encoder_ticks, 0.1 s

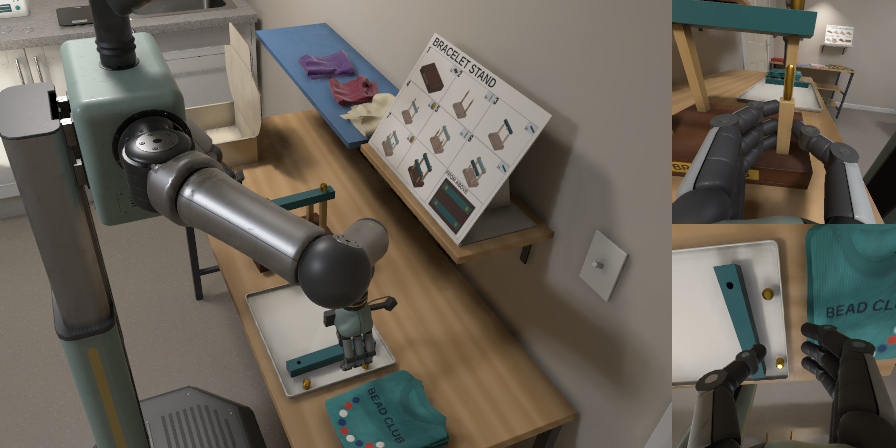R joints 91 65 -122 120 -62 -15 -128, 379 -333 102, 0 0 -100, -1 -100 0, 40, tips 0 -30 145, 23 28 147, 0 28 146, -23 28 147. L joints 13 60 -69 83 -12 63 111, 337 189 71, 12 -99 -3, -99 -12 1, 10, tips 0 15 144, 23 -12 146, 0 -13 146, -23 -13 146. Torso joints 845. Base. Camera -17 -1105 1113, 33 72 -61, 92 -39 3
3083,2789,656,3417,1342,1875,590,40,0,-30,145,23,28,147,0,28,146,-23,28,147,2197,2732,1264,2994,1913,2769,3310,10,0,15,144,23,-12,146,0,-13,146,-23,-13,146,845,0,0,2048

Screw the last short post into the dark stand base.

3083,2788,656,3416,1342,1875,590,40,0,-30,145,23,28,147,0,28,147,-23,28,147,2198,2729,1262,2990,1913,2770,3308,0,0,14,144,23,-11,146,0,-12,146,-23,-12,146,845,0,0,2048
